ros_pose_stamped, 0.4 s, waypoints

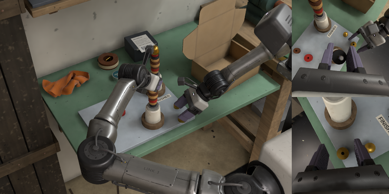R 550 40 866, 27 65 -71, 92 -38 0, 60. L 602 131 1015, 30 -64 -71, -90 -43 0, 32. Base. Camera -318 708 1989, 62 -37 -69, -52 -85 -1
right_pose: {position: {x: 0.5497, y: 0.0396, z: 0.8655}, orientation: {x: -0.768, y: -0.515, z: -0.316, w: 0.212}}
right_gripper: {position: 0.0599}
left_pose: {position: {x: 0.6024, y: 0.1313, z: 1.0146}, orientation: {x: 0.781, y: -0.496, z: 0.322, w: 0.203}}
left_gripper: {position: 0.0317}
base: {forward: 0.0000, left: 0.0000, turn_left: 0.000}

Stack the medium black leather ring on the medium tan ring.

right_pose: {position: {x: 0.5496, y: 0.0395, z: 0.8652}, orientation: {x: -0.768, y: -0.515, z: -0.316, w: 0.212}}
left_pose: {position: {x: 0.6019, y: 0.1315, z: 1.0152}, orientation: {x: 0.783, y: -0.492, z: 0.321, w: 0.203}}
left_gripper: {position: 0.0537}
base: {forward: 0.0000, left: -0.0005, turn_left: 0.000}
